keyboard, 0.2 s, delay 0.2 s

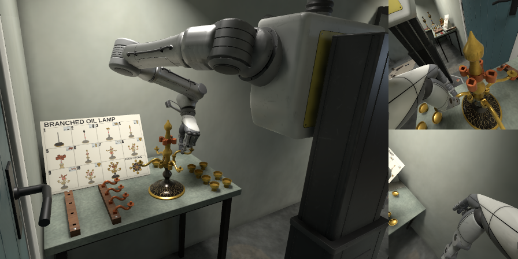R 248 55 1238, 6 100 3, -69 2 72, 104, tips 9 -10 133, 25 112 135, 7 113 135, -11 113 131. L -33 369 942, -25 96 -9, -51 -5 86, 0, tips 17 -40 134, 17 -59 136, 7 -48 68, -11 -46 60. Base. Camera 543, 1 28 96, 100 -5 0

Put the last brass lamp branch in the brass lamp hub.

L> f3
